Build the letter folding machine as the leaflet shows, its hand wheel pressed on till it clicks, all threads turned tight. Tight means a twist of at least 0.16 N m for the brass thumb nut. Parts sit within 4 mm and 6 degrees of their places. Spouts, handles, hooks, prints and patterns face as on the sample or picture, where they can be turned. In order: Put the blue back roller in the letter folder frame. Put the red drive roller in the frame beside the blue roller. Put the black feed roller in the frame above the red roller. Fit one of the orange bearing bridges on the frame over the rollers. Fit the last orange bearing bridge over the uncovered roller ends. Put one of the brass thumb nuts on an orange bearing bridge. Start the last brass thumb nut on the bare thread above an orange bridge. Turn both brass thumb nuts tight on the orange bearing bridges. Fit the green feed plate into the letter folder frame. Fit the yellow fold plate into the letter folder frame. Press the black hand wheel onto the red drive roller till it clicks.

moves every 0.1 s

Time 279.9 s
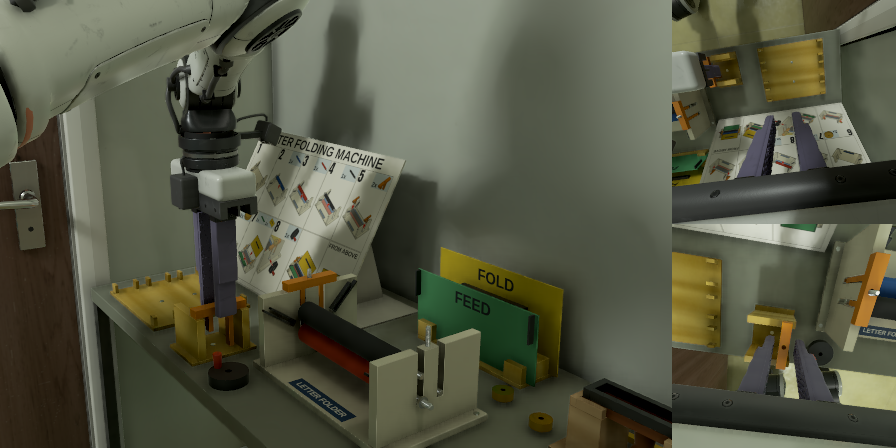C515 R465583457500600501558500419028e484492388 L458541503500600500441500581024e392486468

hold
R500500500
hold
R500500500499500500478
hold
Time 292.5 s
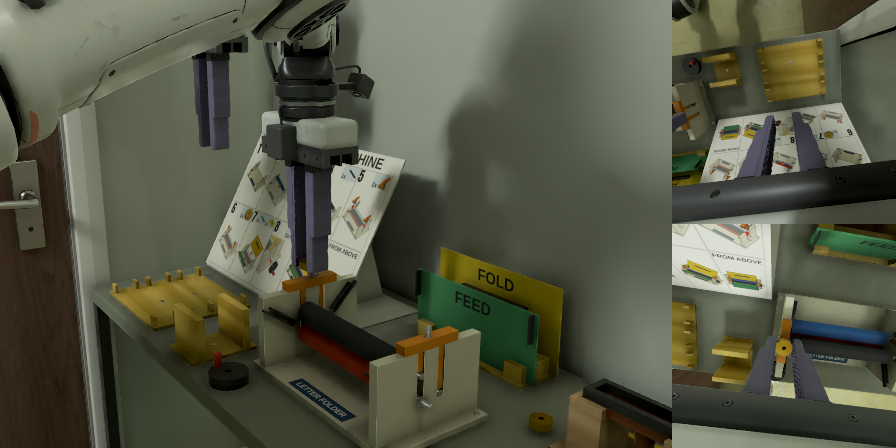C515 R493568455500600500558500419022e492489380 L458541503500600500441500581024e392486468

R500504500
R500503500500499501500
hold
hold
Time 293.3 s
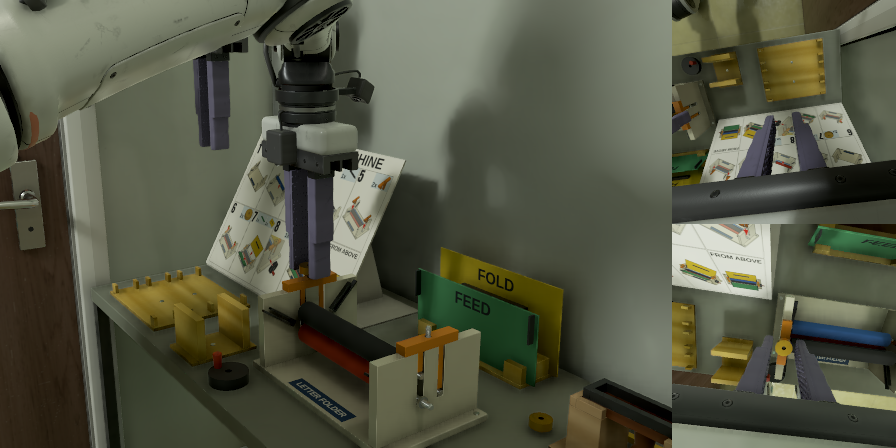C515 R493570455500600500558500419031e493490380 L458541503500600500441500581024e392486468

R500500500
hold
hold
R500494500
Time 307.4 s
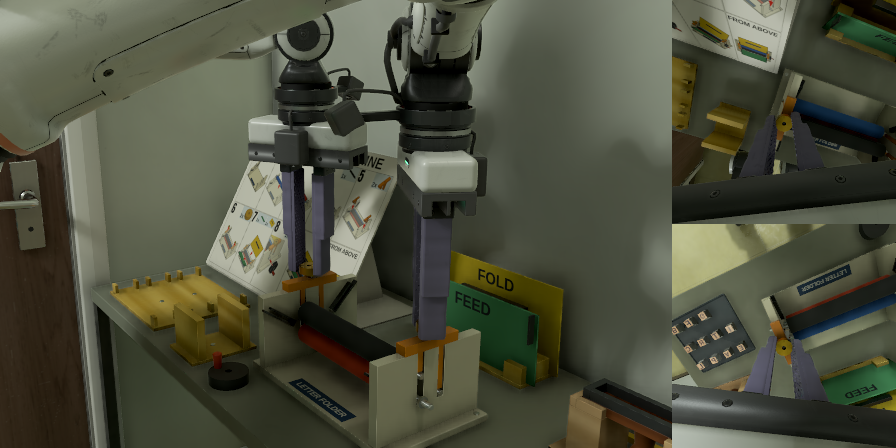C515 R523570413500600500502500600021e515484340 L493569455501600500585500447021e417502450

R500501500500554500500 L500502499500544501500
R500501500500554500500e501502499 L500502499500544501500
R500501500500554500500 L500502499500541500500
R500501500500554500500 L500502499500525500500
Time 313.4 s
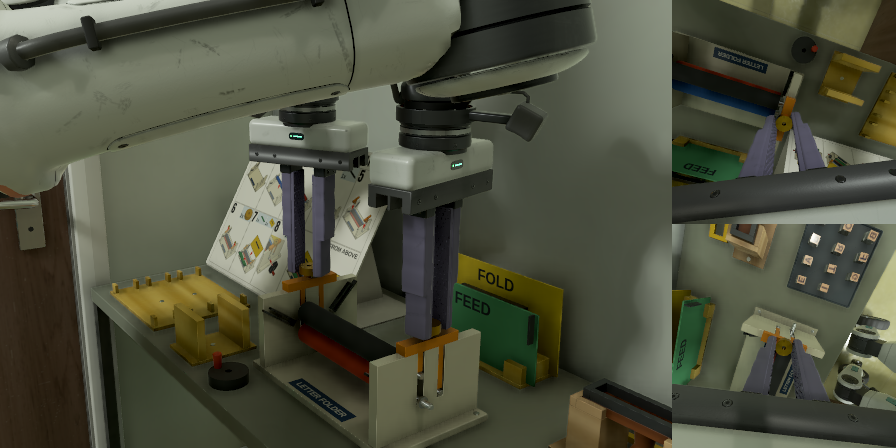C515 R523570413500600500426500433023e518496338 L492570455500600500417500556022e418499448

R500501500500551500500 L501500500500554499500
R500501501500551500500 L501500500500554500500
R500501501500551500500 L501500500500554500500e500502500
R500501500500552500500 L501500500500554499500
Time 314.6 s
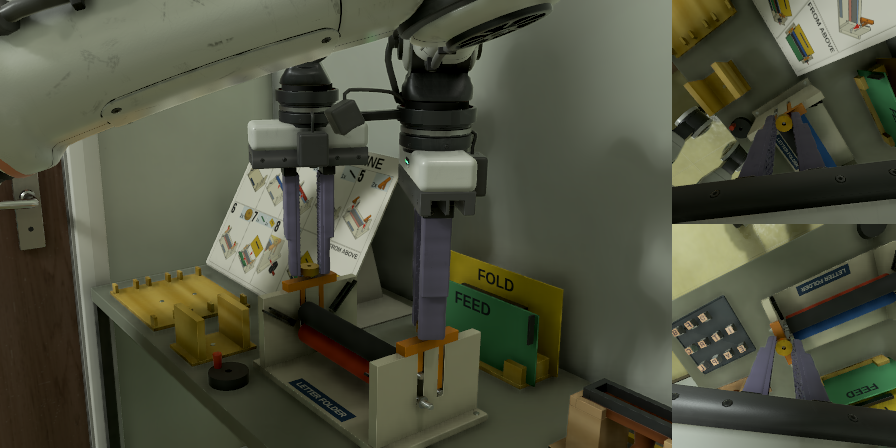C515 R523570413500600500494500600023e516489339 L493570455500600500598500520022e418502449

R501501500500552500500 L501500500500554500500
R501501500500551500500 L500500500500554500500e500499501
R501501500500551500500 L500501500500554500500
R501501500500551500500 L500501500500554500500
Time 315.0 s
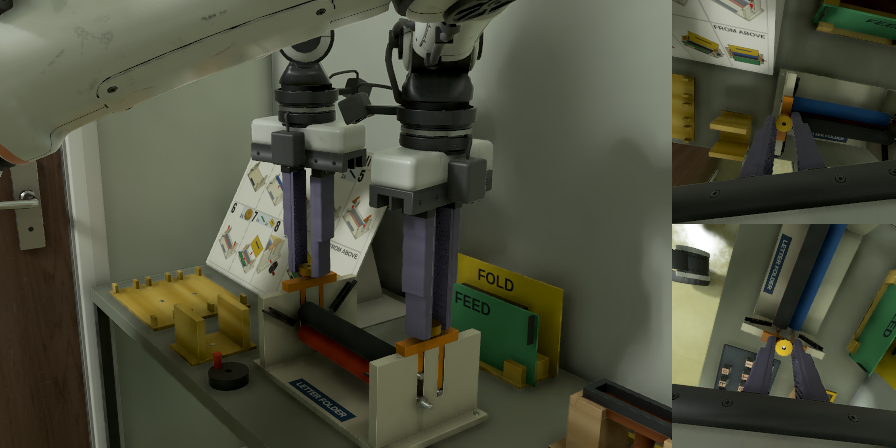C515 R523570413500600500573500569023e515486340 L493570455500600500575500434022e417502450

R501501500500552500500 L500501500500554500500
R501501500500540500500e496492502 L500501500500541500500
R501501500500519500500 L500501500500520500500
hold
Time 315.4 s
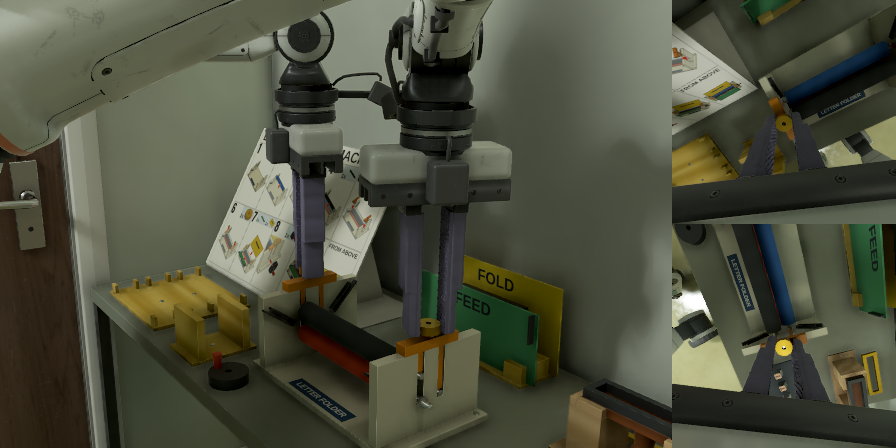C515 R523570413500600500598500519023e514483340 L493570455501600500527500404022e417503450

hold
R501501500500499500510 L500500500500500500510
R501501500500499500509
hold
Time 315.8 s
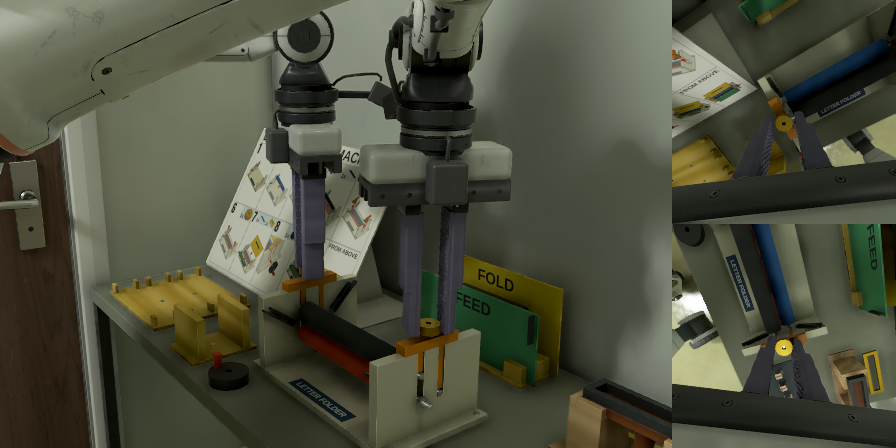C515 R523570413500600500598500519023e514483340 L492570455500600500526500403032e417503450

hold
L501500500
R500500500500500500500 Le502496498
R499499500500497500500 L500500500500496500500
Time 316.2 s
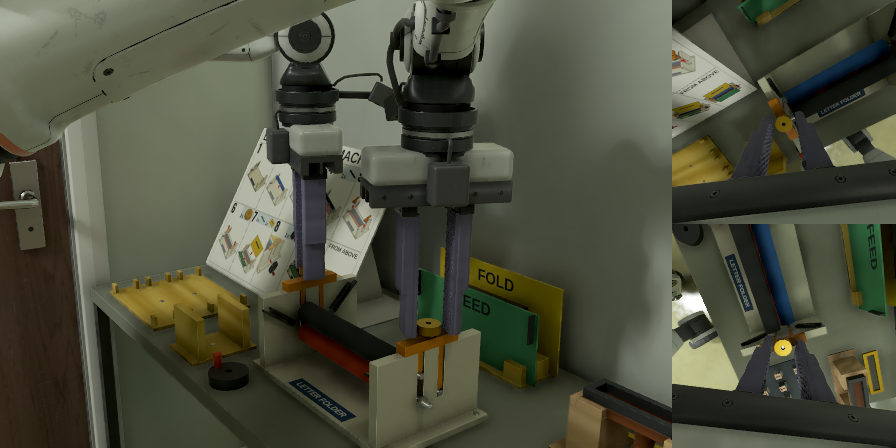C515 R523570413500600500598500520032e514483341 L493570455500600500527500404032e417503450

R499500500500478500500 L500500500500477500500
R500500500500458500500 L500501500500457500500
R500500500500450500500 L500501500500448500500
R500500500500449500500 L500500500500446500500e500497499
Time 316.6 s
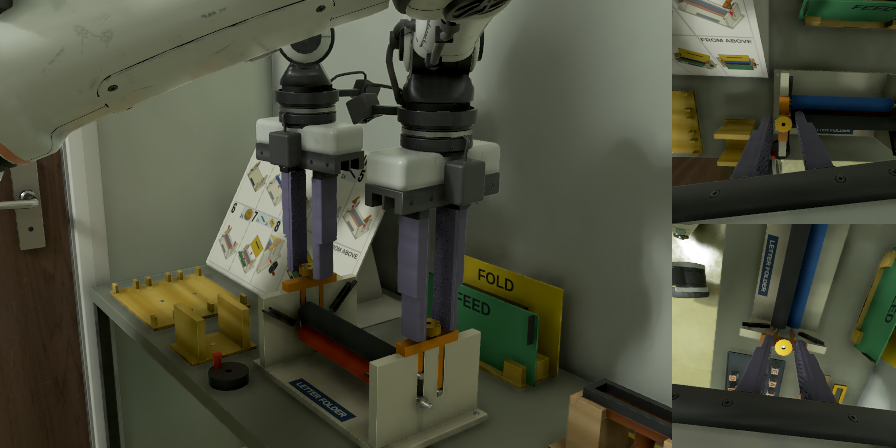C515 R523570413500600500569500572032e515486340 L493570455500600500579500439032e417503450

R500500500500448500500 L500500500500446500500
R500500500500448500500 L500499500499446500500
R500500500500449500500 L500500500499446500500e500497499
R500500500501449500500 L500500500500446500500
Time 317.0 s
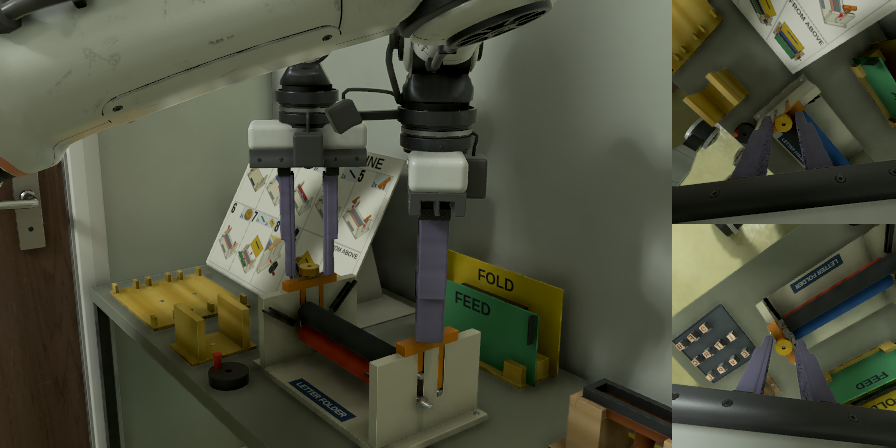C515 R523570413500600500498500600032e516489339 L493570455500600500599500516032e417502449

R500500500500449500500e501503498 L500500500500446500500
R500500500500448499500 L500500500500446500500
R500500501500448500500 L499500501500447500500
R500501500500449500500 L500500499500447500500e501498499
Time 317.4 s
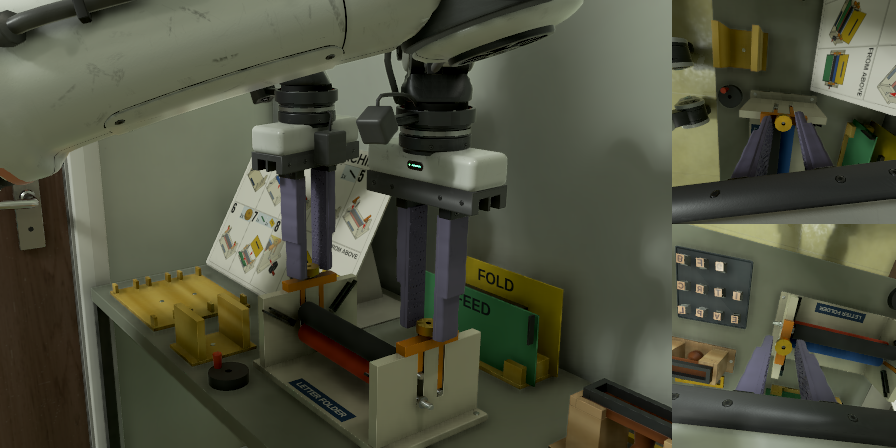C515 R523570413500600500435500576032e517491339 L493570455501600500564499576032e417501450

R501500500500449500500 L500500499499446500500
R500500500500448500500 L500500500499446500500e501496498
R500500500500448500500 L499500501499446500500
R500500500500449500500 L500500500500446500500
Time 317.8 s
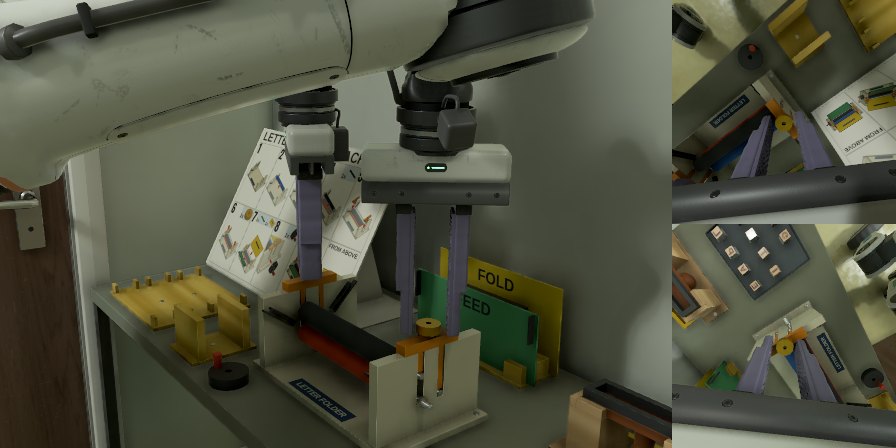C515 R523570413500600500400500498032e518494338 L493570455501600500478500598032e417499449

R499500500500449500500e501503499 L500500500500446500500
R500500500500448500500 L500500499500446500500
R500500500500448500500 L500499500500447500500e501495497
R500500500500449500500 L500500500499447500500
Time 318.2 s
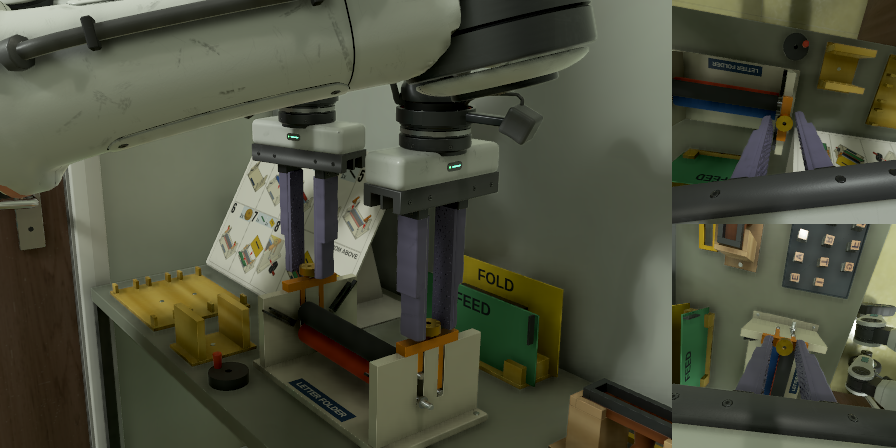C515 R523570413500600500430500428032e518496338 L493570455500600501414500551032e418498448

R500500500500449500500e500501500 L500500500499446500500
R500500500500448500500 L500500500500446500500
R500500500500448500500 L500500500500446500500e501496498
R500500499499449500500 L500500500500446500500
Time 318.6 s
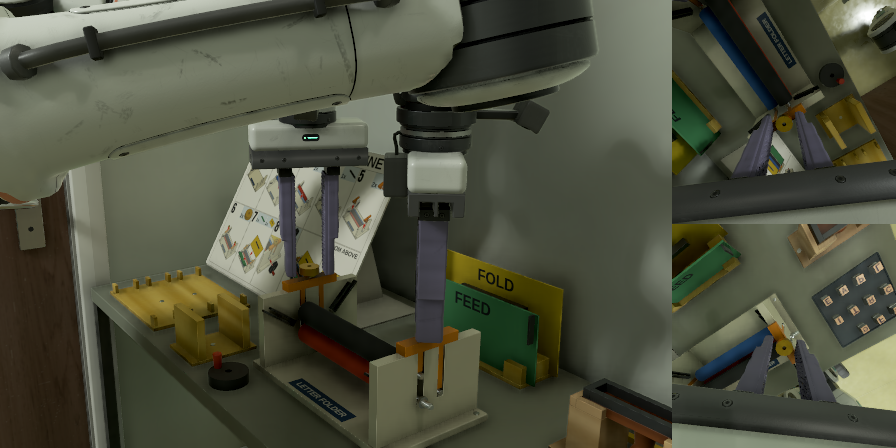C515 R523570413500600501492501400032e519497338 L493570454500600500402500482032e418497448

R500500500499449500500 L500500501500446500500
R500500501500452500500 L500500500500450500500
R500500500500470500500 L500500500500469500500e500496498
hold
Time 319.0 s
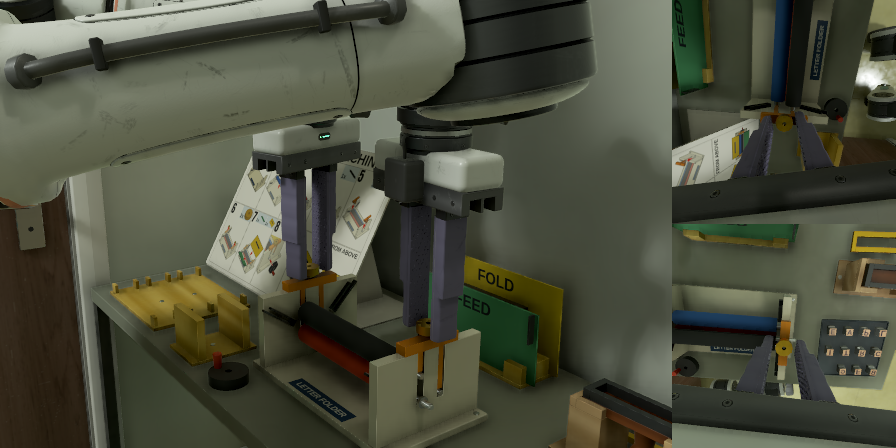C515 R523570413500600500554500416032e519498338 L493570455500600500435500424032e418496447

hold
R500501500500500500482 L500500500500500500481
hold
hold
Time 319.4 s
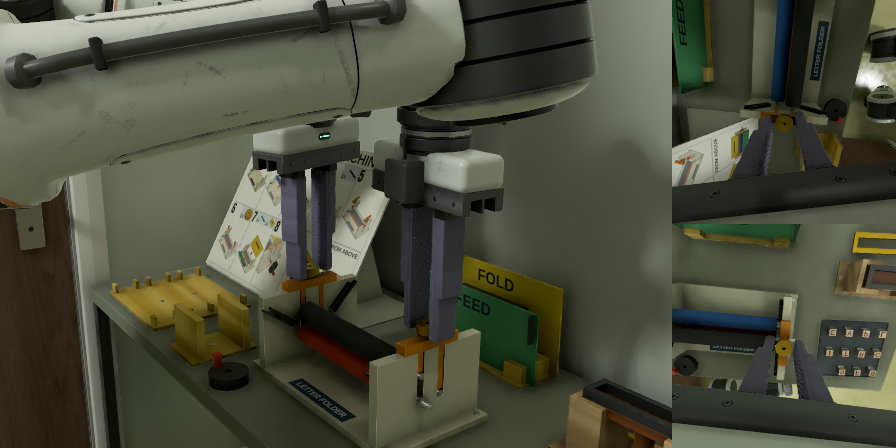C515 R523570413500600500554500416022e519498338 L493570455500600500436500424032e418496447

hold
hold
hold
hold
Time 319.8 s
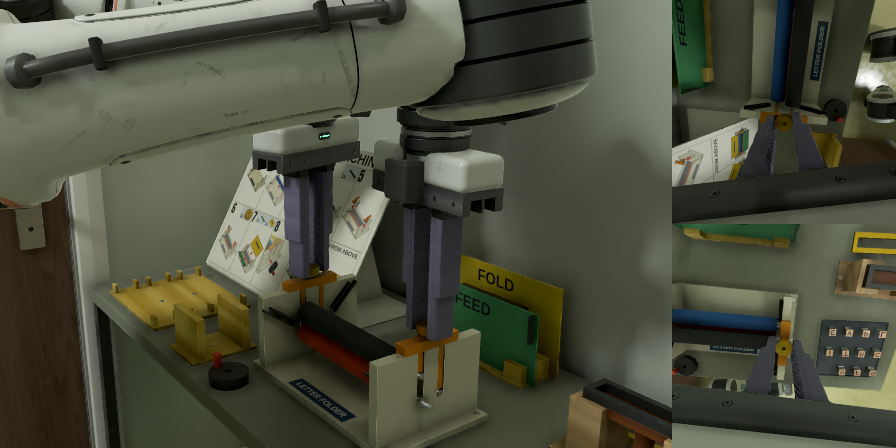C515 R523570413500600500554500416021e519498338 L493570455500600500435500424023e418496447

R500500500500500500490
R500500500500503500500 L500500500500504500500
R500500500500522500500 L500500500500523500500
R500500500500541500500e499495500 L500500500500543500500
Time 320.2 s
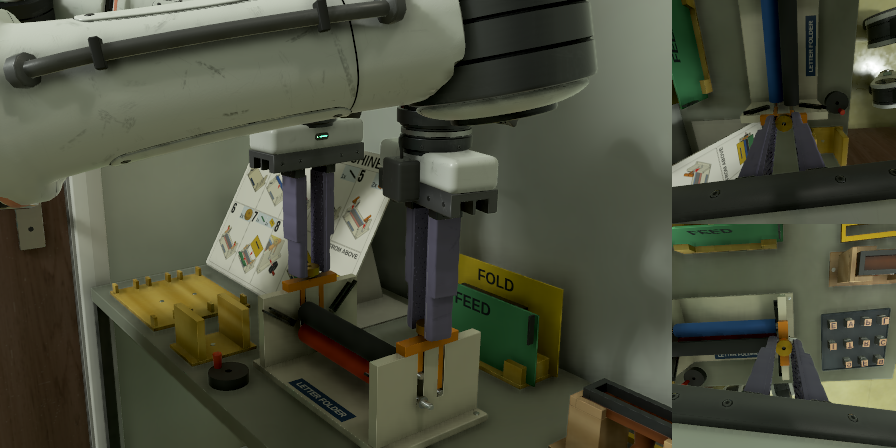C515 R523570413500600500533500406021e519498338 L493570455500600500419500441023e418496447

R500500500500549500500 L500500500500552500500
R500500500500551500500 L500500500500553500500
R500500500500552500500 L500500500500553500500e500502501
R500500500500552500500 L501500500500554500500
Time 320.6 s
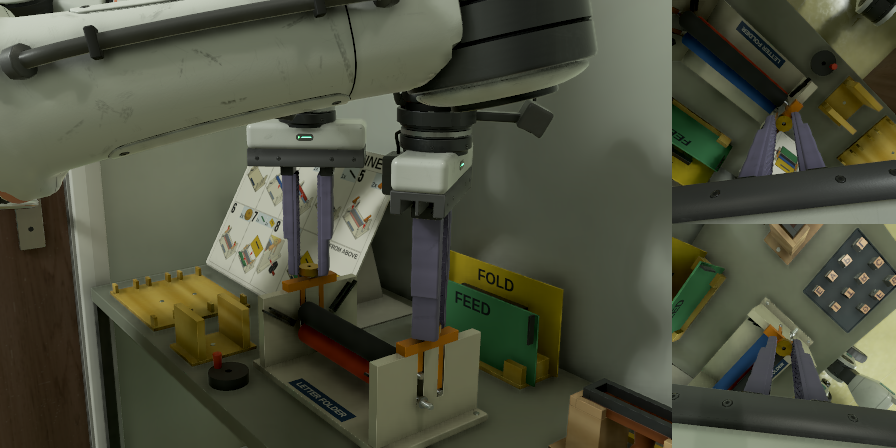C515 R523570413500600500458500409021e519497338 L493570455500600500402500518023e418498448

R500500500500551500500e499495501 L501500500500554500500
R500500500500551500500 L501500500500554500500
R500500501500552500500 L501501500500554500500e500501500
R500500501500552500500 L501501500500554500500
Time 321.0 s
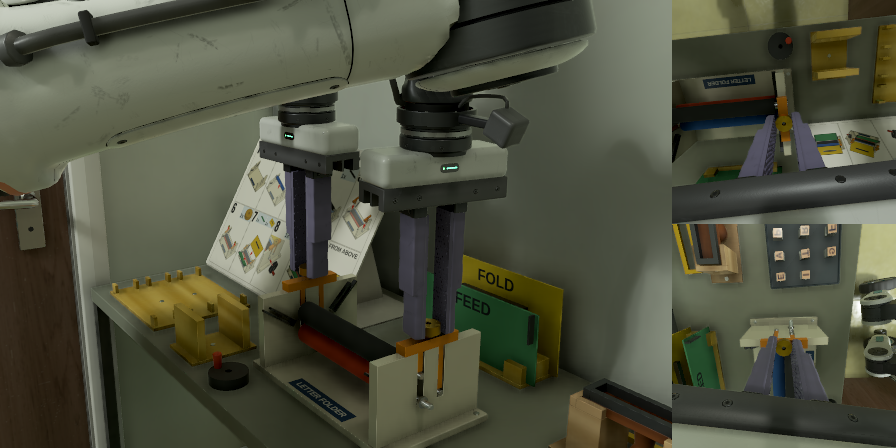C515 R523570413500600500406500465021e518495338 L492570455500600500446500584023e417499449

R500500501500551500500e498494501 L501501500500554500500
R500500501500551500500 L501501500500553500500
R500500501500552500500 L501501500500553500500
R501500501500552500500 L501501500500554500500e499501500
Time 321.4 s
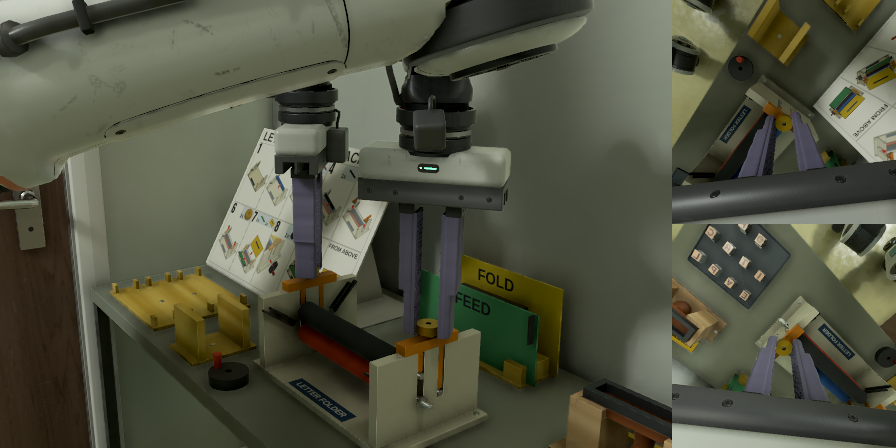C515 R523570413500600500409500542021e518493338 L492570455500600500524500597023e417501449

R501500501500551500500 L501501500500554500500
R501500501500551500500 L501501500500554500500
R501500501500552500500e497492501 L501501500500554500500e500500500
R501500501500552500500 L501501500500554500500
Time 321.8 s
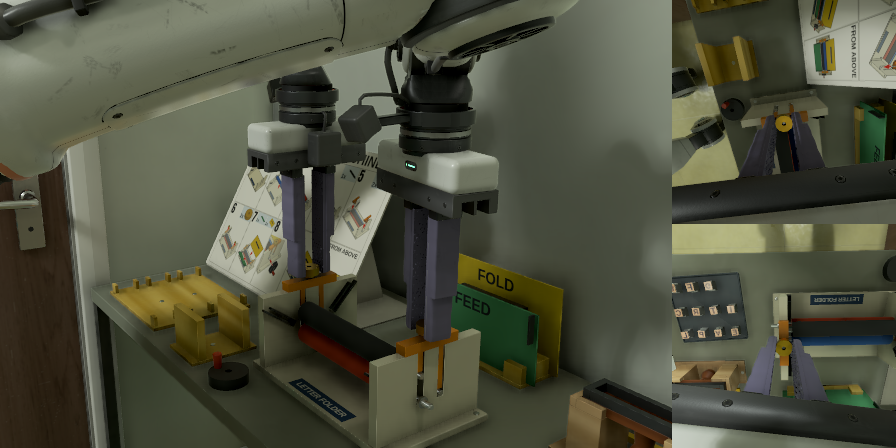C515 R523570413500600500456500590021e517491339 L492570455500600500582500558023e418501449

R501500500500551500500 L501501500500554500500
R501500500500551500500 L501501500500554500500
R501500500500552500500 L501501500500554499500
R501500500500552500500e497492503 L501501500500554499500e499499502
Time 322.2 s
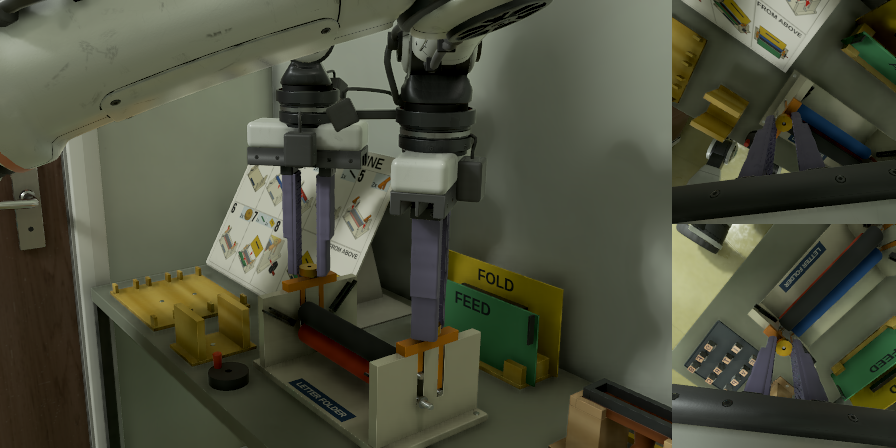C515 R523570413500600500541500591021e516488339 L493570455500600500595500470023e418503449

R501500500500551500500 L500501500500554499500
R501500500500551500500 L501501500500554499500
R501500500500552500500 L500501500500554500500
R501500500500548500500 L500501500500550500500
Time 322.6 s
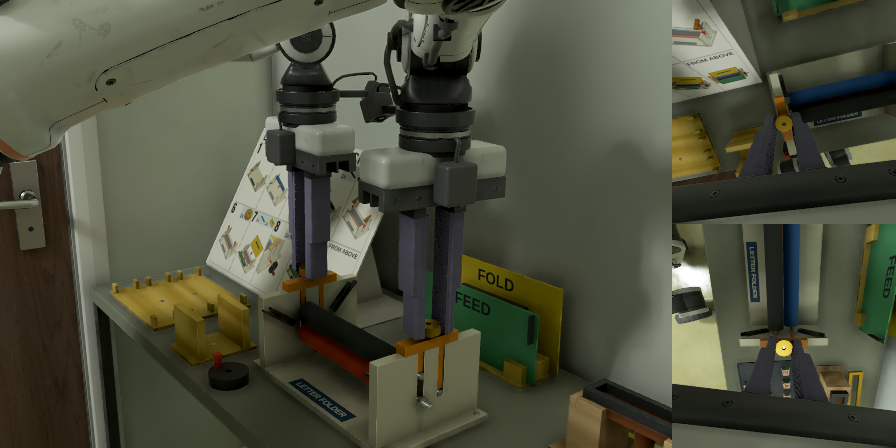C515 R523570413500600500593500537021e515485340 L493570455500600500544500410023e418503449

R501500500500530500500 L500501500500531500500e499497500
L500501500500511500500
hold
hold
R501500500500500500511 L500501500500499500510
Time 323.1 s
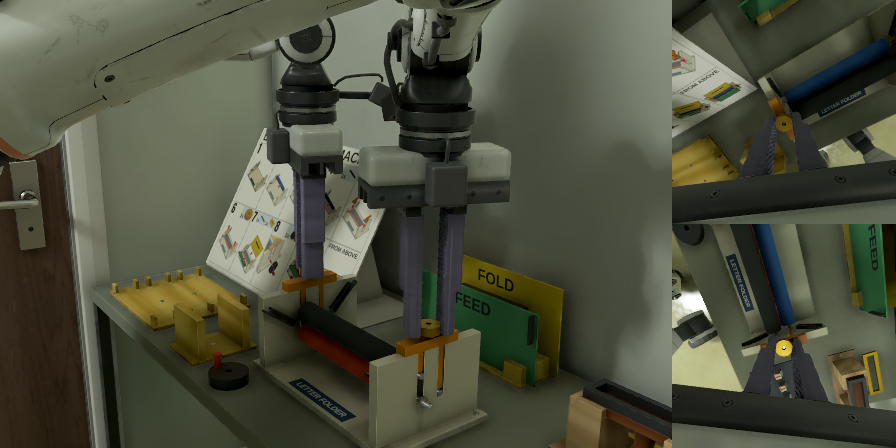C515 R523570413500600500598500520021e515485340 L493570455500600500526500403023e418502449

L500501500500500500509
hold
hold
hold
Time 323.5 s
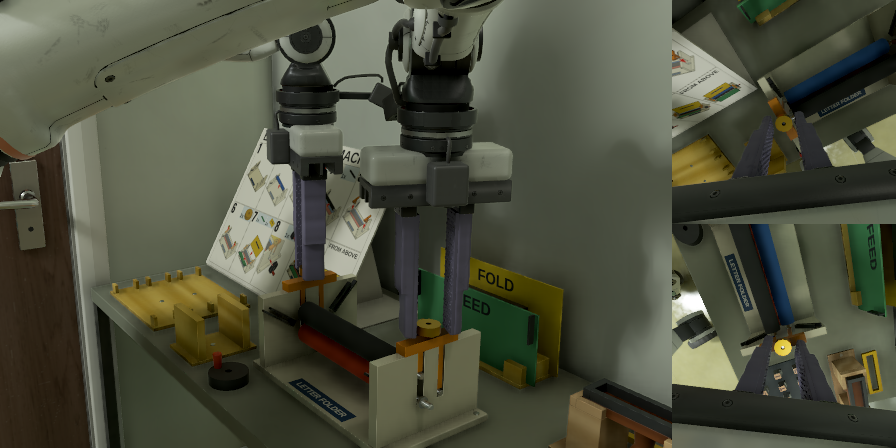C515 R523570413500600500598500519032e515485340 L493570455500600500526500403032e418502449

hold
R499500500500496500500 L500499500500496500500
R499500500500478500500e500500500 L500499500500477500500
R500500500500459500500 L501500500500457500500
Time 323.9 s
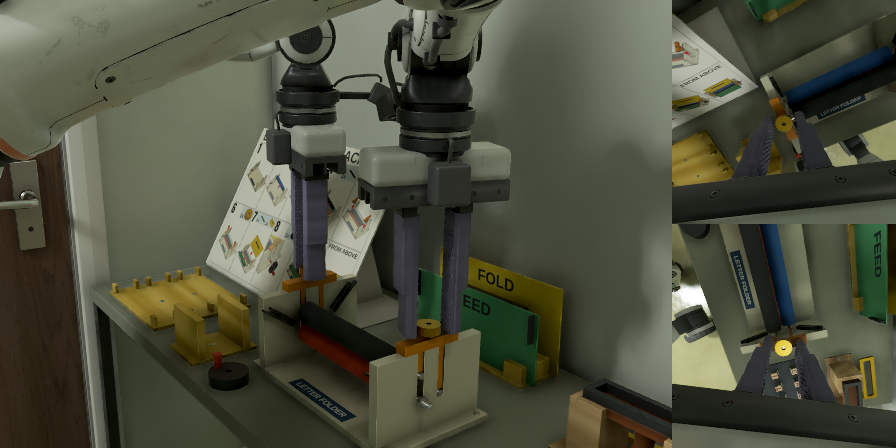C515 R523570413500600500594500533032e515485340 L493570455500600500540500408032e418502449

R500500500500450500500 L501500500500448500500
R500501499500448500500 L500500500500446500500
R500500500500448500500 L499500500500446500500
R500500500500449500500 L499500500500446500500e498496501
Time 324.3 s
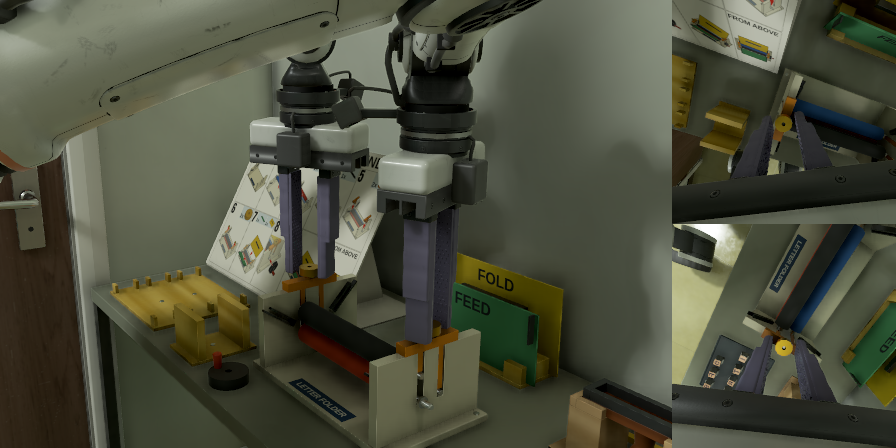C515 R523570413500600500544500590032e516488339 L493570455500600500594500465032e418503449

R500500500500449500500 L500500500500446500500
R500500500500448500500e501503499 L501500500500446500500
R500500500500448500500 L500500500500446500500
R500500500500449500500 L500499500500446500500e500496499
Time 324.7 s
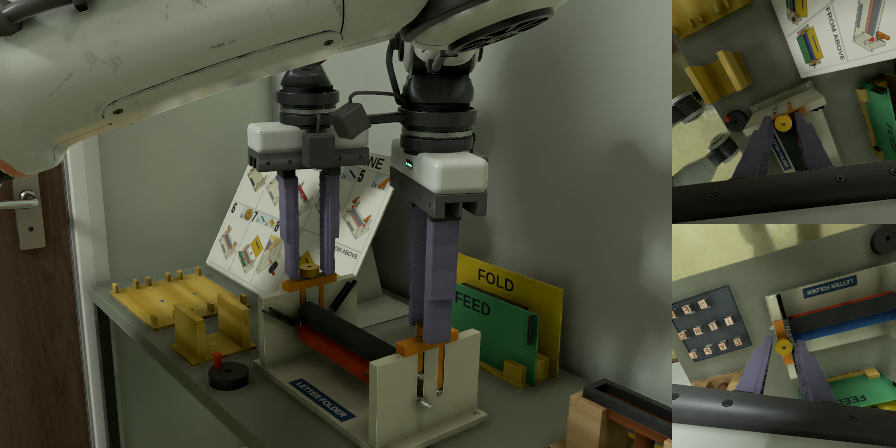C515 R523570413500600500468500595032e517490339 L493570455500600500589500545032e418502449

R500500500500449500500 L500499500500446500500
R500500500500448500500 L500500500500446500500
R500500500500448500500 L500501500500446500500
R500500500500449500500 L500500500500446500500e500495498
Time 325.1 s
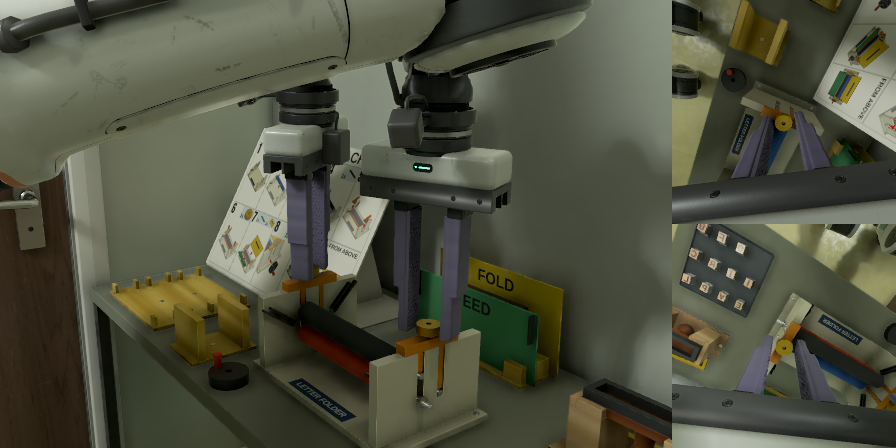C515 R523570413500600500411500545032e518493339 L493570455500600500528500596032e418501449

R500500500501449500500 L500500500500447500500
R500500499500448500500e501503499 L500500500500447500500
R500500500500448500500 L500500500499446500500
R500500501500449500500 L500499500499446500500
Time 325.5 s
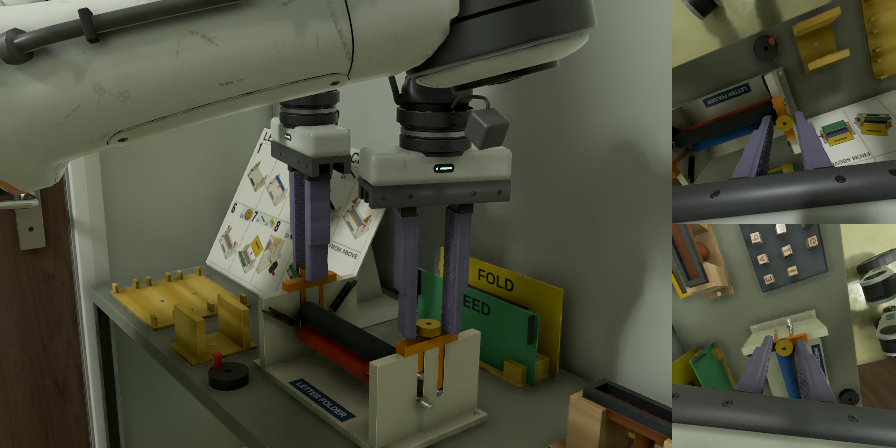C515 R523570413500600500402500478032e518495338 L493570455500600500459500591032e418499448

R500500500500449500500e500502500 L500500500500446500500e499496499
R500500500500448500500 L500500500500446500500
R500500500500448500500 L500500500500446500500
R500501500500449500500 L500501500500446500500
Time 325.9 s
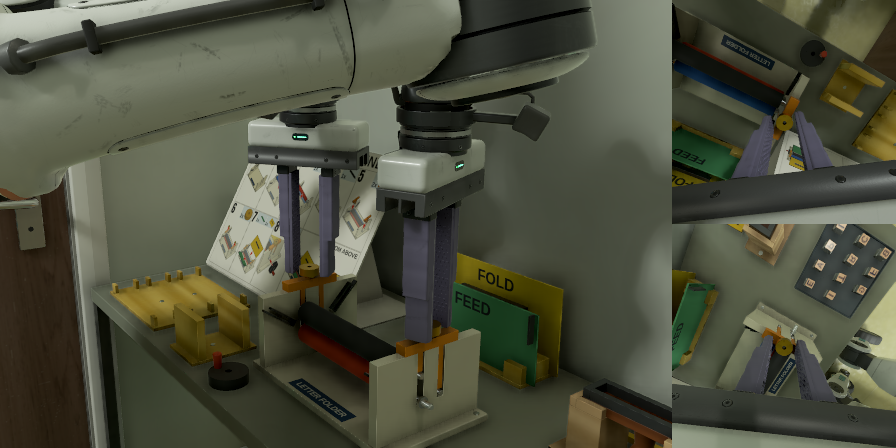C515 R523570413500600500455500411032e519496338 L493570455500600500402500522032e418499448

R500500500500449500500 L500500500500446500500e500495498
R500500500500448500500 L499500500500446500500
R500500500500448500500e500501500 L500499500500446500500
R501500500500452500500 L500500500500450500500
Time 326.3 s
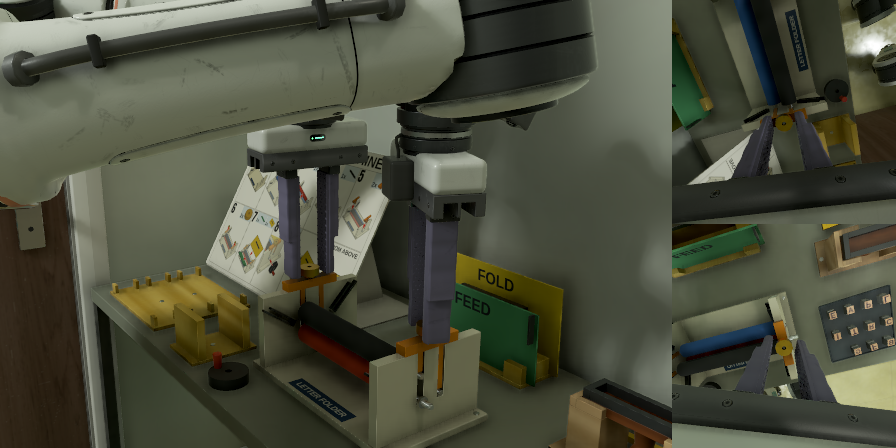C515 R523570413500600500531500405032e519498338 L493570455500600500417500444032e418497447

R500499500500470500500 L500500500500469499500
hold
L500500500500499500500
R500500500500500500481 L500500500500500500482
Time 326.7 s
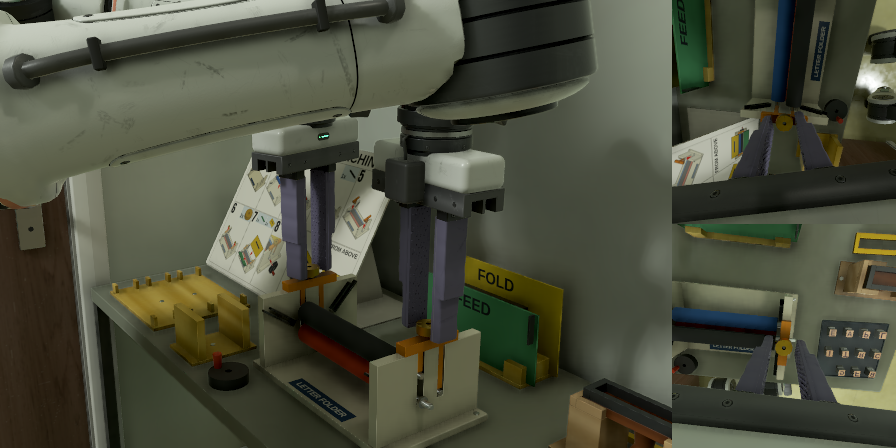C515 R523570413500600500555500416032e519498338 L493570455501600500436501423032e418497448

hold
L500500500
hold
hold
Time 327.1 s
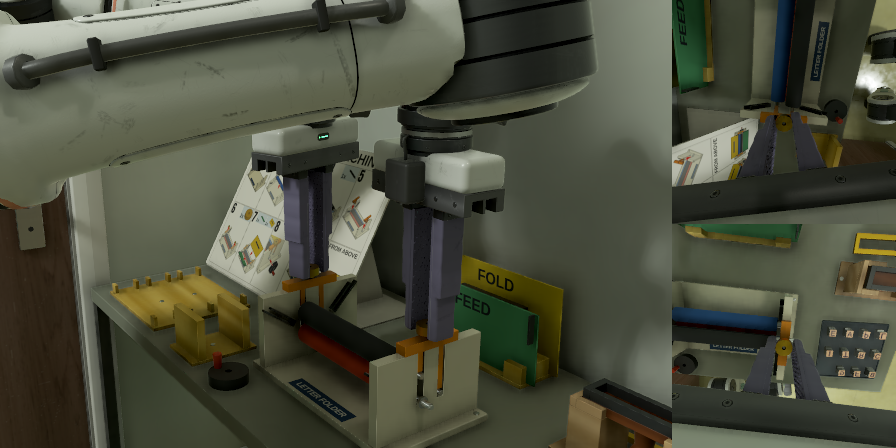C515 R523570413500600500555500417023e519498338 L493570455501600500436500423022e418497448

hold
R500500500500504500500 L500500500500504500500
R500500500500522500500 L500500500500523500500e501498499
R500500500500541500500 L500500500500543500500
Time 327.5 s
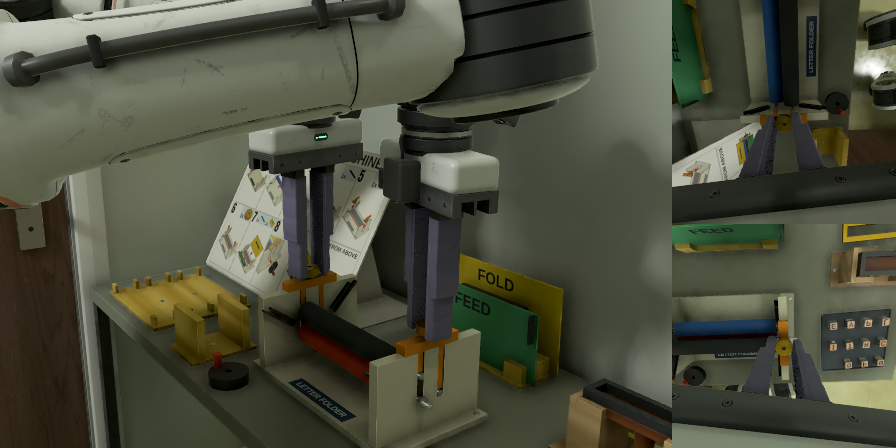C515 R523570413500600500535500406023e519498338 L493570455501600500419500441022e418496448

R500500500500550500500 L500500500500552500500
R500500500500551500500 L500500500500553500500
R500500500500551500500e499494502 L500500500500554500500e500502500
R500500500500552500500 L501500500500554500500
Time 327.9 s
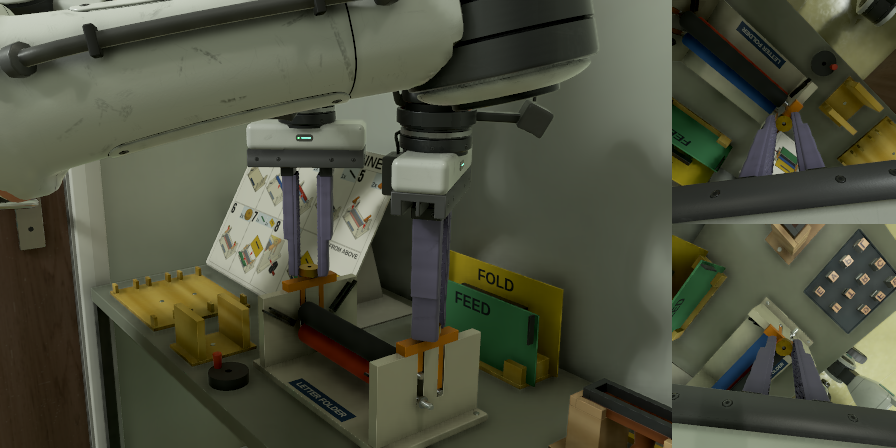C515 R523570413500600500459500409023e519497338 L493570455500600500402500518022e418498448

R500500500500552500500 L501500500501554500500
R500500500500551500500 L501500500501554500500
R500500500500551500500 L501500500500554500500e499502500
R500500501500552500500e498493502 L501500500500553500500
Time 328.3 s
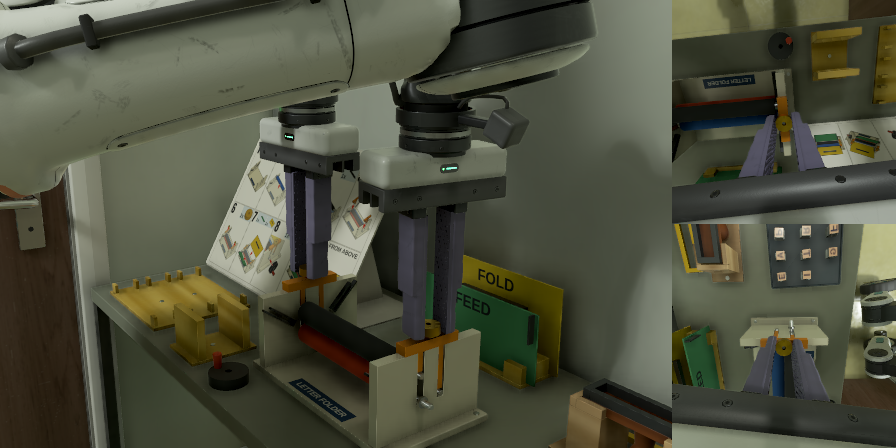C515 R523570413500600500407500464023e518495338 L492570455500600500446500584022e418499449

R500500501500552500500 L501500500500553500500
R500500501500551500500 L501500500500554500500
R500500501500551500500 L501500500500554500500e500500499
R500500501500551500500 L501500500500554500500
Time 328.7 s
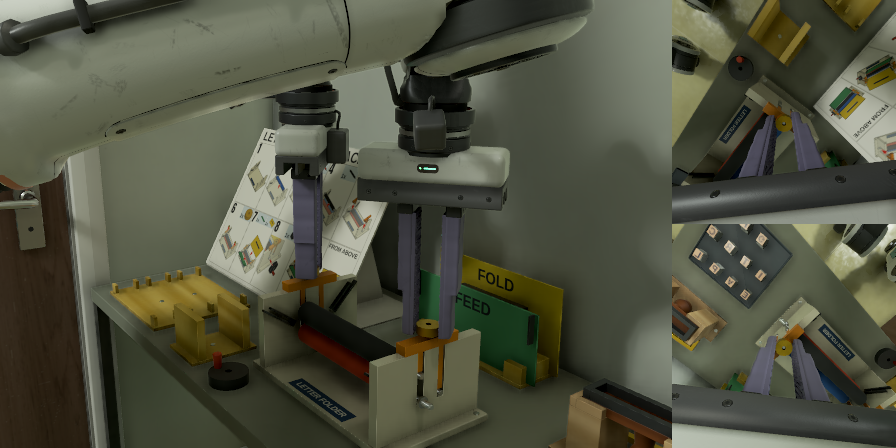C515 R523570413500600500409500540023e518493338 L492570455500600500524500597022e418500449

R501500500500551500500 L501500500500554500500
R501500500500552500500e498493501 L501500500500554499500
R501500500500552500500 L501500500500554499500
R501500501501552500500 L501500500500554500500
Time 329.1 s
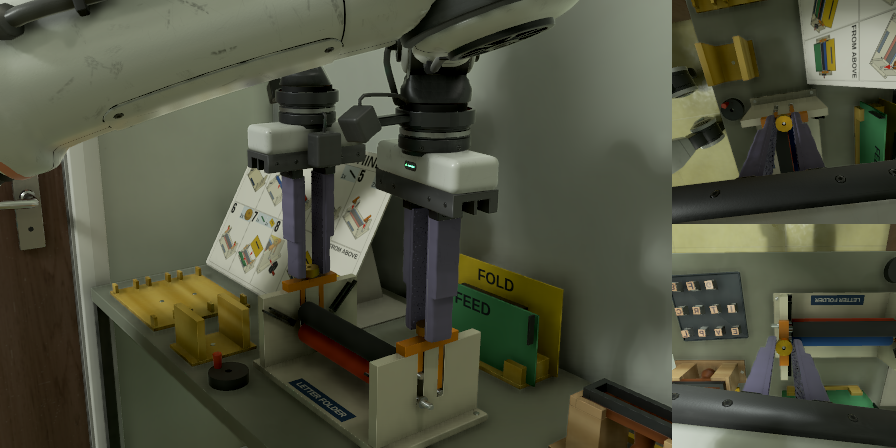C515 R523570413500600500464500593023e517491339 L492570455500600500587500549022e418501449

R501500500501551500500 L501500500500554500500e499500499
R501500500501551500500 L501500500500554499500
R501500500500552500500e497492501 L501500500500554499500
R501500500500552500500 L501500500500554500500
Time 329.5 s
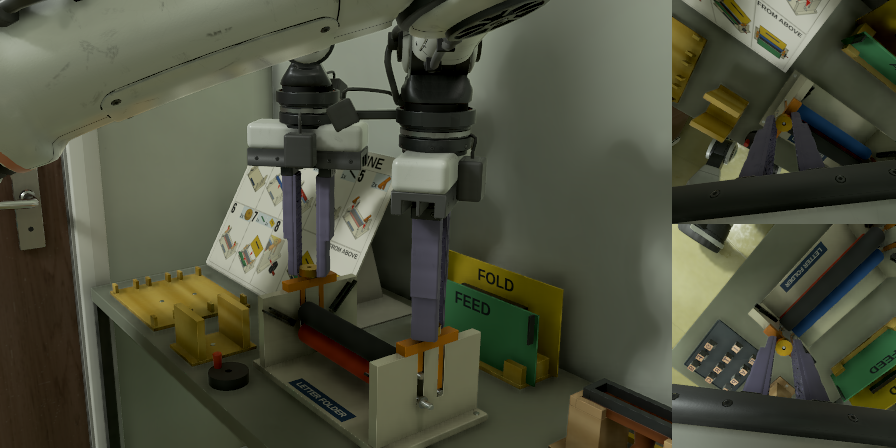C515 R523570413500600500540500592023e516488339 L493570455500600500595500470022e418502449

R501500500501551500500 L501500500500554499500
R501500500500551500500 L501500500500554499500e499499502
R501500500500552500500 L500500500500553500500
R501500500500548499500 L500500500500550499500
